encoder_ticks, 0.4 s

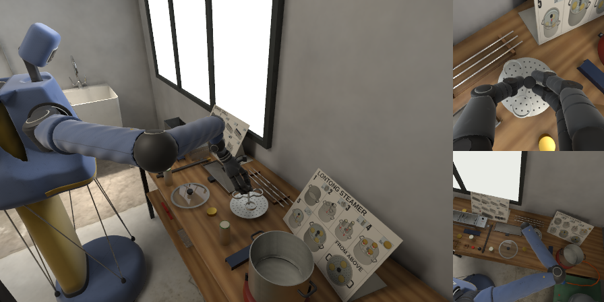R joints 106 59 -117 110 -75 -31 -92, 806 -515 137, 43 -36 -83, -63 -78 0, 12, tips 0 -19 176, 15 14 178, -15 18 178. Torso joints 663. Base. Camera 296 -1335 916, 38 77 -51, 90 -44 -1
3255,2717,721,3297,1200,1696,1004,12,0,-19,176,15,14,178,-15,18,178,663,0,0,2048

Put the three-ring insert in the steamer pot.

3256,2717,721,3298,1198,1697,1005,0,0,6,164,15,-4,170,-15,-3,169,708,0,0,2048
